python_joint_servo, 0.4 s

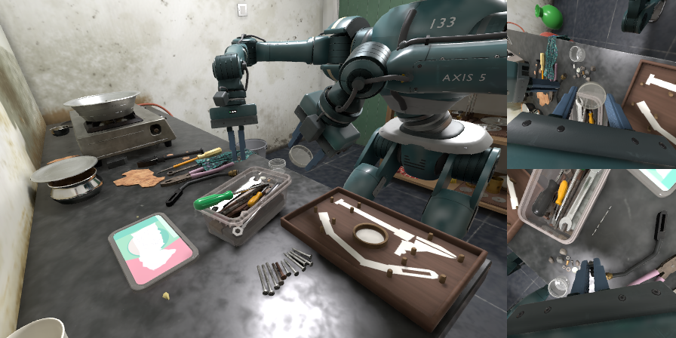R joints 98 53 -100 104 -85 69 -5, 489 -201 82, 16 24 -96, 82 -57 -1, 10. L joints 89 31 -90 101 106 -56 63, 438 -34 116, -4 -61 -79, 3 79 -61, 52. Torso joints 228. Base. Camera 803 306 330, -52 -74 -44, -79 61 -9
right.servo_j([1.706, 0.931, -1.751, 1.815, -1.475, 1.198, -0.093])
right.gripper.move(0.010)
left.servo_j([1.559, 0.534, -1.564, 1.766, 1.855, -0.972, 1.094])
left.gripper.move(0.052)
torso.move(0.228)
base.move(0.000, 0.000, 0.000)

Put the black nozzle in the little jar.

right.servo_j([1.632, 1.285, -1.735, 2.270, -1.606, 0.991, -0.027])
right.gripper.move(0.000)
left.servo_j([1.182, 0.726, -1.254, 1.803, 2.203, -0.760, 0.600])
left.gripper.move(0.046)
